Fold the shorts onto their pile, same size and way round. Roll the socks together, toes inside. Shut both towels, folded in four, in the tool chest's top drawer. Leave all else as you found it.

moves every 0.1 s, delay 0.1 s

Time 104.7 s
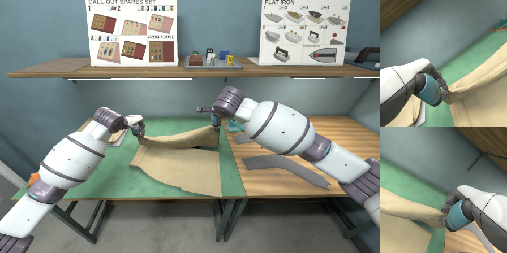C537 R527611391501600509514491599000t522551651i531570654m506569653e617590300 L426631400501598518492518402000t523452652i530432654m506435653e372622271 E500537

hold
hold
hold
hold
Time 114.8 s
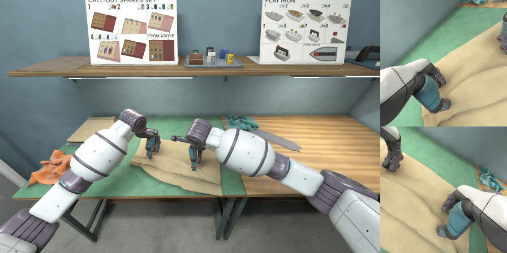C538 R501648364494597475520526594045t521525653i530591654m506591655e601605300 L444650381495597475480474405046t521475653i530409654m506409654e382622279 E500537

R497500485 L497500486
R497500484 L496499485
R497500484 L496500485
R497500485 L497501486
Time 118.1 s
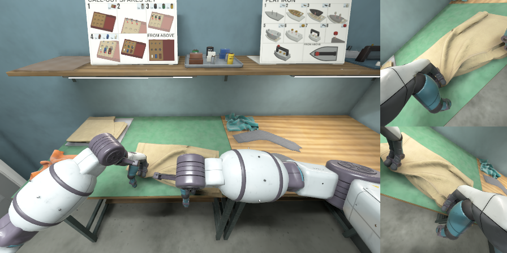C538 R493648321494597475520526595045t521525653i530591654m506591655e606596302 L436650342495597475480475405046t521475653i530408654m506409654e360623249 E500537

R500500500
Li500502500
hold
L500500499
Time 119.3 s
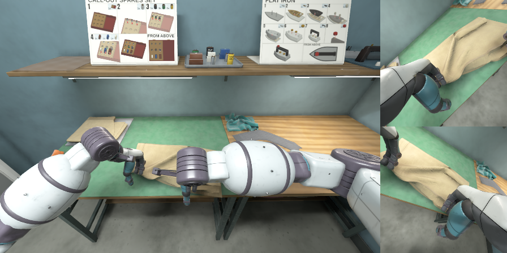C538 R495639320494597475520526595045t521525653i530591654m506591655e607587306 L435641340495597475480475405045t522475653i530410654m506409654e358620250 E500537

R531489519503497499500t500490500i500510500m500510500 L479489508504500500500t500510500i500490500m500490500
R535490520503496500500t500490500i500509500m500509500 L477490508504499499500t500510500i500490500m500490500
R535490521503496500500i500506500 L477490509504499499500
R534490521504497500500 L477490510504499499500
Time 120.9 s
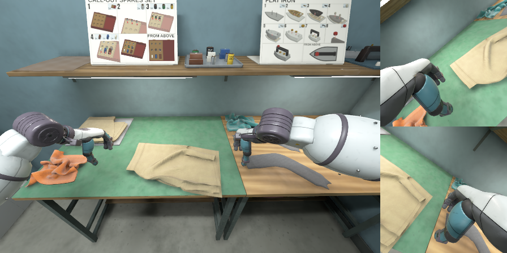C538 R553621356500600494500506600070t521512653i530603654m506603655e650564271 L396623356500600499483499402070t521487653i530397654m506397654e341604235 E500537

R503500503 L497500501501500500500
hold
L500500500
R500500499
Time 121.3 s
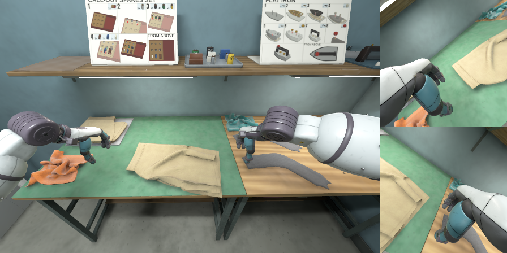C538 R555620357500600495500505600070t521512653i530603654m506603655e652563269 L395623357500600500483500402070t521487653i530397654m506397654e341603234 E500537

hold
R499500499
R497501499499500501500e500497501
R494502497498500503500e500497501
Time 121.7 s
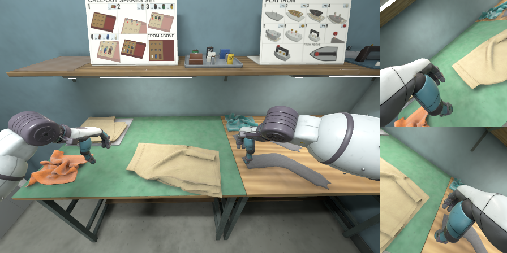C538 R554620357499600495500505600070t521512653i530603654m506603655e652563269 L395623357500600500483500402070t521487653i530397654m506397654e341603234 E500537

R491502495497500504500e500499501
R488503493496500506500e500500501
R485503492496501508500e499500501
R482504490494502509500e499501502
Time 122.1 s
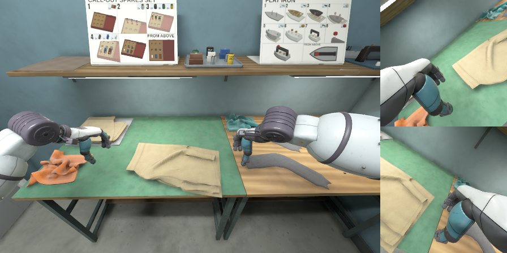C538 R550621354492599490500510599070t521512653i530603654m506603655e651562270 L395622357500600500483500402070t521487653i530397654m506397654e341603234 E500537

R478503488493502511500e498500503
R475503487492502513500e498500503
R474501485491502514500e497500503
R472500483489503515500e498501503
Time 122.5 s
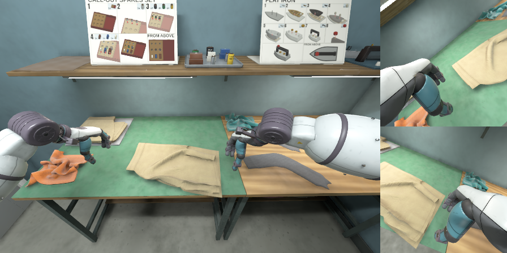C538 R539623348475595480500521598070t521512653i530603654m506603655e651562271 L395622357500600500483500402070t521487653i530397654m506397654e341603234 E500537

R469498482488505516500e497502504
R467495481486506517500e498500504
R466492481485506518500e497500504
R466490481484507519500e497501504
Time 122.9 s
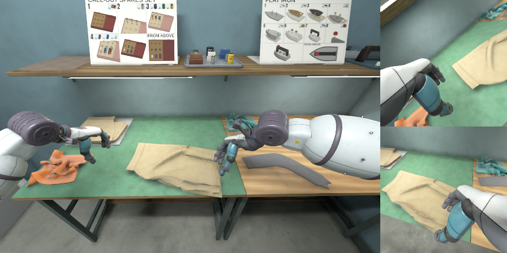C538 R524620340452580465500539592070t521512653i530603654m506603655e650562273 L395622357500600500483500402070t521487653i530397654m506397654e341603234 E500537

R465487481482508519500e498502504
R465483482480509520500e497501505
R466479484479510520500e497501504
R468477487477511520500e497502504
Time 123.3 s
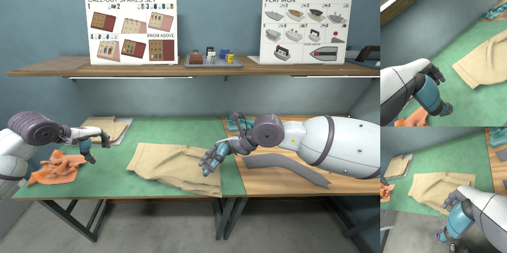C538 R508613331427552455496563578070t521512653i530603654m506603655e648563275 L395622357500600500483500402070t521487653i530397654m506397654e341603234 E500537

R469475490475512520500e497502505
R471474493474513519500e496502506
R473472498473514519500e497501505
R476471503471515519500e496501505
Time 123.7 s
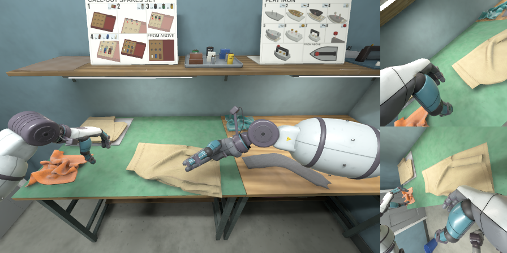C538 R492598327409506460485587547070t521512653i530603654m506603655e646563278 L395622357500600500483500402070t521487653i530397654m506397654e341603234 E500537

R480472507469516518500e496502505
R483475512468516516500e497502505
R485478516468516515500e496502506
R488481519467517515500e496502505
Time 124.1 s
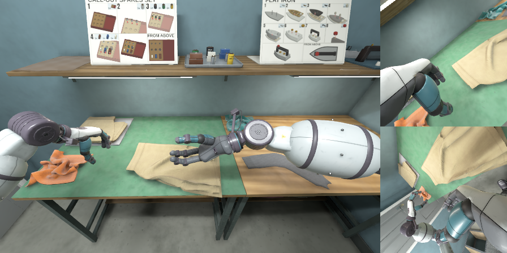C538 R485586332405473485471595513070t521512653i530603654m506603655e644564280 L395622357500600500483500402070t521487653i530397654m506397654e341603234 E500537

R491486522465517514500e496502505
R494491522464516513500e495501506
R494495520461516512500e495499507
R493499516457515511500e494497508
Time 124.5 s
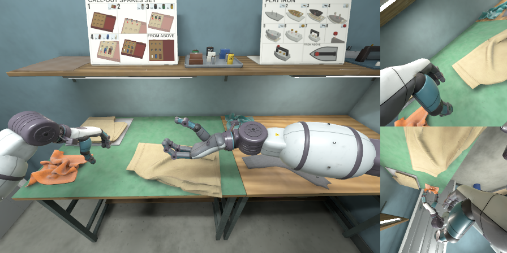C538 R482580343414458528451583474070t521512653i530603654m506603655e642564283 L395622357500600500483500402070t521487653i530397654m506397654e341603234 E500537

R491500512455514510500
R491503512454514510500
R491507516456515510500
R492512521459517509500
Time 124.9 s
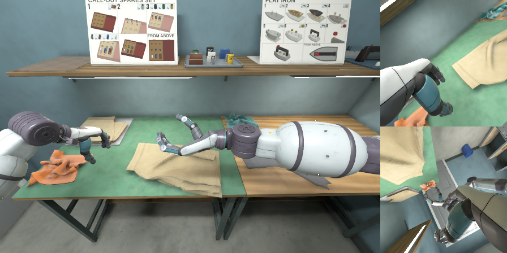C538 R479582352430479568431543442070t521512653i530603654m506603655e639562287 L395623357500600500483500402070t521487653i530397654m506397654e341603234 E500537

R493517524462518507500
R495522522464519505500e485507514
R496525517466518504500e485509513
R496528511466517503500e485509513
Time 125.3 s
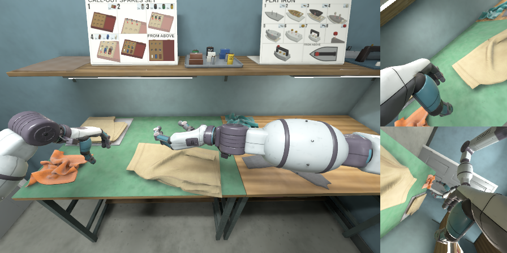C538 R477592362452519586413503451070t521512653i530603654m506603655e633565293 L395623357500600500483500401070t521487653i530397654m506397654e341603234 E500537

R496529505467516502500e485510512
R496529499468515500500e485507512
R497529493469514499500e486507511
R497527489471513499500e486507510
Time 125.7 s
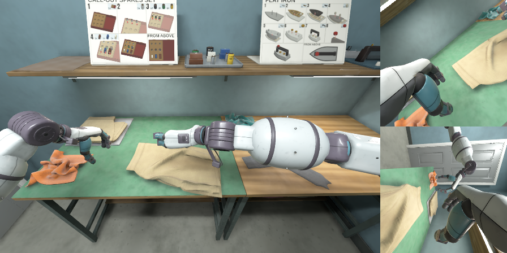C538 R476606363471559575404483477070t521512653i530603654m506603655e626568299 L395622357500600500483500402070t521487653i530397654m506397654e341603234 E500537

R497525485473512499500e487508508
R496521482474511498500e488506508
R497520481476510497500e487505508
R497517480478508496500e488505508
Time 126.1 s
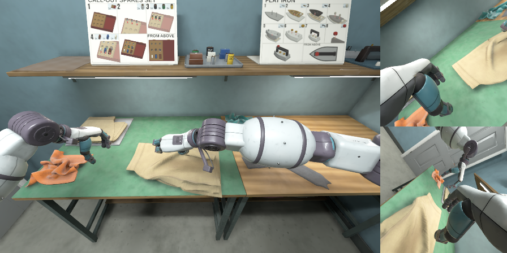C538 R475618355484586549402481503070t521512653i530603654m506603655e620572303 L395623357500600500483500402070t521487653i530397654m506397654e340603234 E500537

R498515479479507496500e489505507
R498512479481506497500e490504506
R498508481484506497500e491503505
R499507482485505497500e492503504
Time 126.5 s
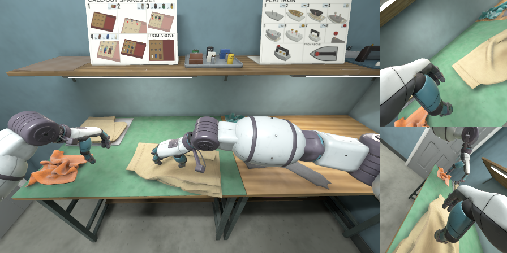C538 R475625344493597523402489517070t521512653i530603654m506603655e616574305 L395622357500600500483500402070t521487653i530397654m506397654e341603234 E500537

R499505484487504497500e493503504
R499504486490503497500e493503504
R499503489492502497500e495502503
R499502492494501498500
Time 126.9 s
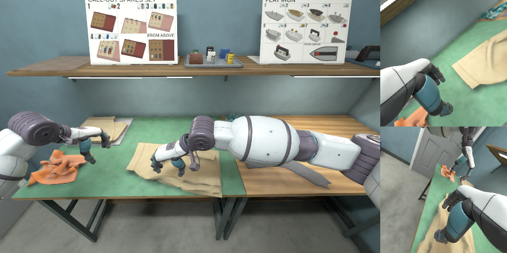C538 R475627336499600504403498525070t521512653i530603654m506603655e612575307 L395622357500600500483500402070t521487653i530397654m506397654e341603234 E500537

R500501494496501499500
R500501497
R500500499499500500500
hold
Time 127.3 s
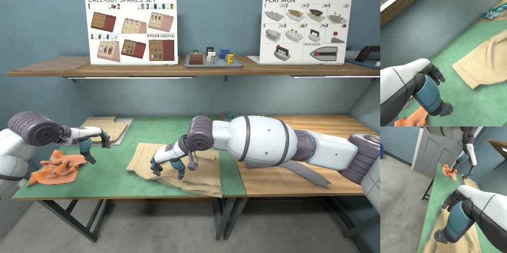C538 R475628335500600500403500526070t521512653i530603654m506603655e612576307 L395622357500600500483500402070t521487653i530397654m506397654e341603234 E500537

hold
R491501506500499500500t500502500i500499500m500499500 L505503507500506500500t500497500i500501500m500501500
R482502512500498500500t500505500i500495500m500495500 L509505514500513500500t500495500i500505500m500505500
R477504515500498500500t500504500i500497500m500499499 L510507518500516500500t500494500i500503500m500501500
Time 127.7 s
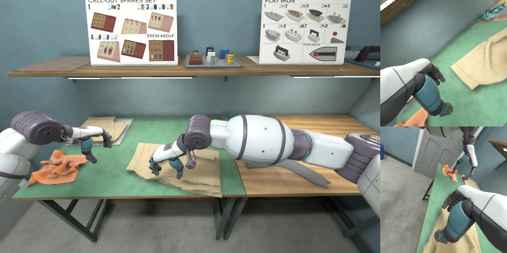C538 R472628336500600500403500524069t521513653i530603654m506603655e610576309 L396623359500600500476500403068t521486653i530398654m506397654e341603236 E500537

R477504516500498500500t500511499i500493500m500496499 L509507518500515500500t501487499i500508500m500504500
R478503514500498500500t500502500i500499500m500498500 L510506517500515500500t500499500i500501500
R479501513501497500500t500505500i500496500m500497500 L511505516501515500500t500495500i500505500m500504500
R479502513501497500500t500497500i500501500m500499500 L511505516501515500500t499506500i500498500m500501500
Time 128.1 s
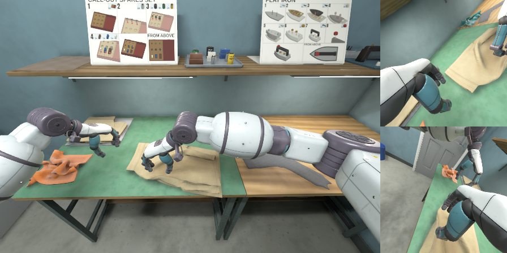C538 R462629342500600499402500521057t521520653i530597654m506599654e600577314 L400626366500600500454500411055t522478653i530403654m506401655e345605244 E500537

R479502514t500498500e478499510 L510506516500515500500
R479503515500498501500e478499509 L510506517500515499500
R479503515501497501500 L510507517500516499500
R479503513501497500500 L510506517500515500500
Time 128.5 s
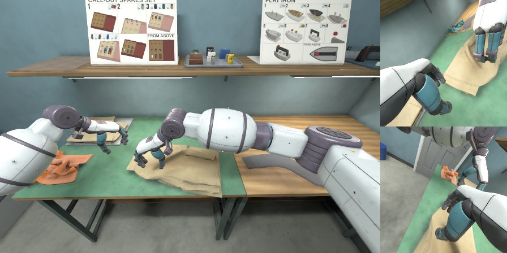C538 R453630349500600500401500517059t521519653i530598654m506598654e590577318 L405629374500600500435500424060t521482653i530402654m506402655e350607254 E500537

R478502513500498500500 L510506516501515500500
R478502514500498500500 L510506516501515500500
R479503514501498500500 L510506517500515500500
R479503514501498500500 L511506517500515500500
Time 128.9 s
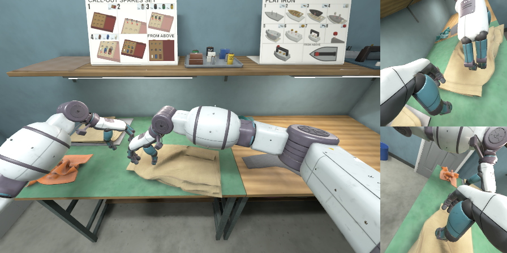C538 R443632355501600500401501513059t521518653i530598654m506598654e579578321 L409632381500600500419500441060t521483653i530402654m506402655e356608264 E500537

R479503514500497501500 L511505517500515500500
R479502514500497501500e476499505 L510506516500515500500
R479503513501498500500 L510506516500515500500
R482506511 L510508515501514501500
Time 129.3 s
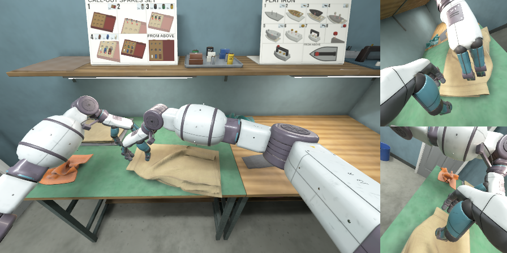C538 R434633361500600499400500509059t521518653i530598654m506598654e568579324 L414635388501600500408501461060t521483653i530402654m506402655e364607276 E500537

R486510510501499500500 L510510515501513501500
R489511510 L510511514500513500500
R488511509500499500500 L511511514500513500500
R488512509500498500500 L510511514500513501500
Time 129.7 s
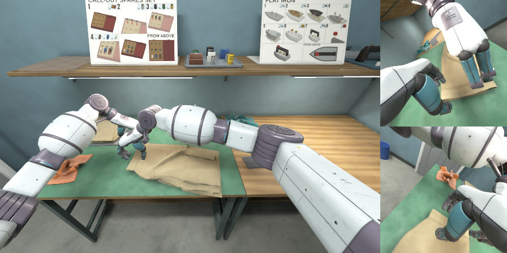C538 R428637365501600500400501508059t521518653i530598654m506598654e559580324 L418639394501600500402501481060t521483653i530402654m506402655e372606286 E500537

R487511508 L510511514500513501500
R488511509 L510511513500513500500
R489511508501499501500 L510510512500512500500
R493507505 L506506508
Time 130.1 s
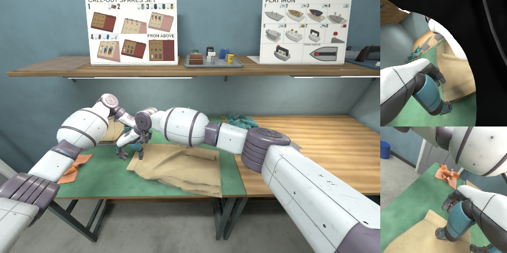C538 R422642369500600500400501506059t521518653i530598654m506598654e552582324 L422644400501600500400501501060t521483653i530402654m506402655e382603296 E500537

L502501503501502501500
hold
L500500499500500500500
hold
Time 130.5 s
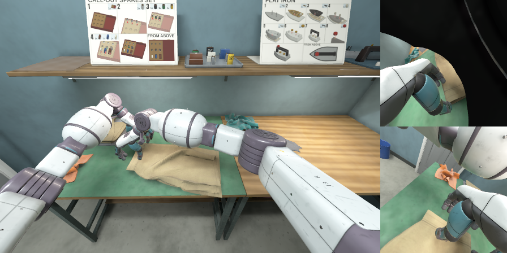C538 R421643370500600500400500505059t521518653i530598654m506598654e549584324 L423645402500600500400500505060t521483653i530402654m506402655e385601299 E500537

hold
hold
hold
R500507500 L500506498
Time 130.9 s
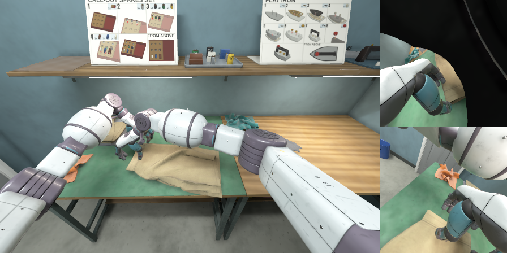C538 R421643370500600500400500505059t521518653i530598654m506598654e549584324 L423645402500600500400500505060t521483653i530402654m506402655e385601299 E500537

R501514499e500504499 L500513496
R501517499 L500517495
R501515499 L499515496
R500511499 L500511497
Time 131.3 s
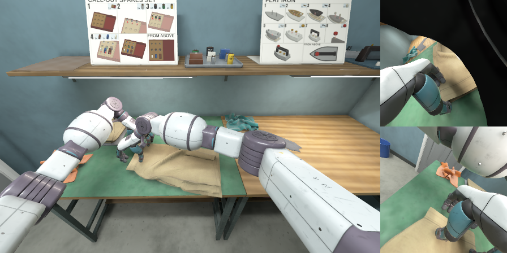C538 R422648370500600500400500505059t521518653i530598654m506598654e549585323 L424650400500600500400500505060t521483653i530402654m506402655e385603298 E500537

R500506499 L500506498
R500503500 L500503500
R500504500 L500504500
R500505500 L500504500
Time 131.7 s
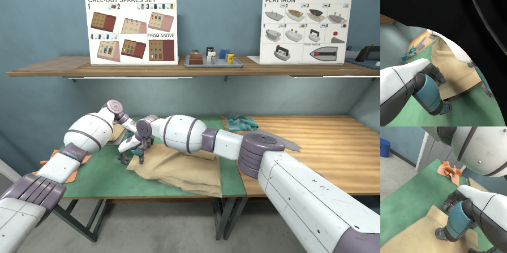C538 R422651370500600500400500505059t521518653i530598654m506598654e549587323 L423653399500600500400500505060t521483653i530402654m506402655e385605297 E500537

R500505500 L500504500
hold
hold
Rt500499500
hold
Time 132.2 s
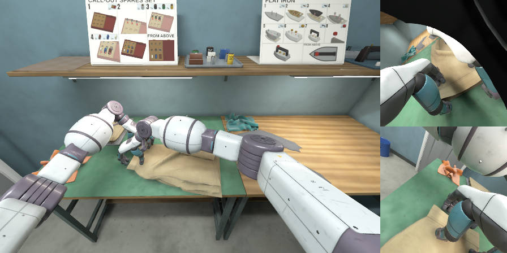C538 R421652370500600500400500505059t521518653i530598654m506598654e549588322 L423654399500600500400500505060t521483653i530402654m506402654e385605297 E500537

Rt500499501
R500503501 L499502500500500499500
R500504501t501498501 L499504501500500497500
R501505500 Lm500499500
hold
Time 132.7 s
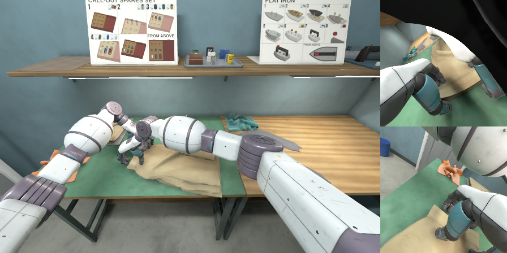C538 R421652370500600501400500505059t521518654i530598654m506598654e548588323 L423655400503600500400503505060t521483653i530402654m506402654e385606297 E500537

hold
Rt501499500 Lt500499500
R502504501t500504500i500496500m500496500 L501502500t500496500i500504500m500503500
Rt500505500i500495500 L502502500t500495500i500505500m500504500
R502503500m500496500 Lt500495500m500504500
R502503500t500502500i500499500m500501500 L501502501t500501500i500500501m500500501
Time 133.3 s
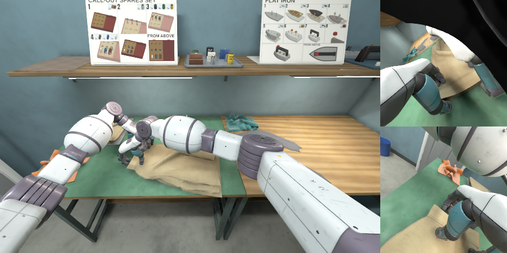C538 R422652370501600501400501505054t521520653i530595654m506595654e548588323 L424655399503600500400503505055t521480653i530404654m506404654e385606297 E500537

R502503501t501506499i500497500m500499500 L501502501t500497500i500502500m500500501
Rt500502500m500498500 L501502500t500500501i500501500m500500501
R501503500t500504500i500495500m500496500 L502502500t500496500i500505499m500504500
R501502500t500504500i500495500m500496500 Lt500496500i500505500m500505500
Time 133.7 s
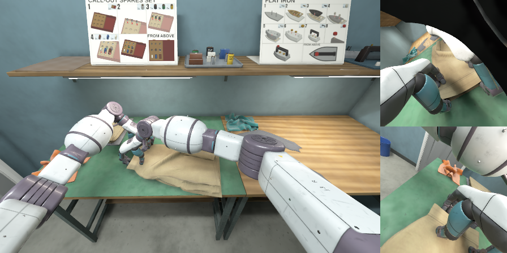C538 R423652370500600501400500505049t522523653i530591654m506594654e549588322 L424655399503600500400503505051t521477653i530406655m506406654e386606297 E500537

R502503501t500505500m500496500 L501502501t500495500i500505500
Rm500496500 L501502501t500496500i500504500m500504500
R501503500t500506500i500497500m500495500 L501502500t500495500i500505500m500506500
R501503500i500495500 L501502500t500496500i500505500m500509500
